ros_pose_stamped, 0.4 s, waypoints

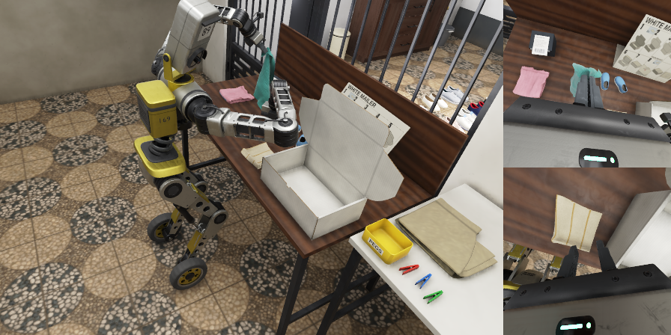R 372 -205 945, 0 0 -100, 55 -83 0, 35. L 494 101 1172, 66 -2 -75, -2 -100 0, 2. Base. Camera -437 -1236 1824, 44 63 -64, 86 -51 8
right_pose: {position: {x: 0.3716, y: -0.2048, z: 0.9447}, orientation: {x: 0.957, y: 0.289, z: -0.001, w: 0.001}}
right_gripper: {position: 0.0348}
left_pose: {position: {x: 0.4940, y: 0.1009, z: 1.1716}, orientation: {x: 0.935, y: -0.010, z: 0.356, w: 0.006}}
left_gripper: {position: 0.0018}
base: {forward: 0.0000, left: 0.0000, turn_left: 0.000}

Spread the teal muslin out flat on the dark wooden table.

right_pose: {position: {x: 0.3724, y: -0.2045, z: 0.9450}, orientation: {x: 0.957, y: 0.291, z: -0.001, w: 0.001}}
left_pose: {position: {x: 0.5386, y: 0.0975, z: 1.1716}, orientation: {x: 0.934, y: -0.010, z: 0.357, w: 0.006}}
left_gripper: {position: 0.0005}
